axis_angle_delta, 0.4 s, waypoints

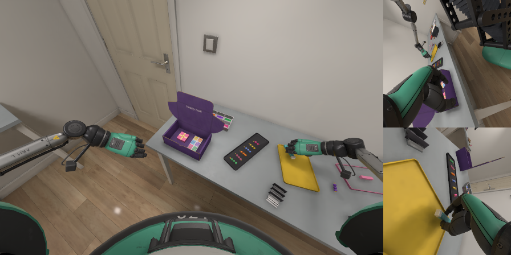R 434 -527 40, 46 -6 -89, 13 99 0, 6, tips 15 31 124, 16 60 125, 6 44 74, -10 40 66, -21 39 59. L 358 222 167, 40 -16 -90, 34 94 -2, 26, tips 15 -18 125, 15 -76 125, 6 -43 74, -10 -40 66, -21 -39 60. Base. Head 0 48. Camera 87 0 639, 66 0 -76, 0 -100 0

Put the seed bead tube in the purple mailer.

right position: -1.1 4.1 8.3; rotation: -0.05 0.04 1.00 5.6; gripper: 0.0; thumb: 0.1 1.3 -0.4; index: 0.2 -1.0 -0.3; middle: 0.0 0.0 -0.5; ring: 0.0 0.0 -0.4; little: 0.1 0.0 -0.4
left position: 0.0 0.0 0.0; rotation: 1.00 0.03 0.07 0.3; gripper: 2.7; thumb: 0.0 0.0 0.0; index: 0.0 0.0 0.0; middle: 0.0 0.0 -0.1; ring: 0.0 0.0 0.0; little: 0.0 0.0 0.0
base: 0.0 0.0 0.0
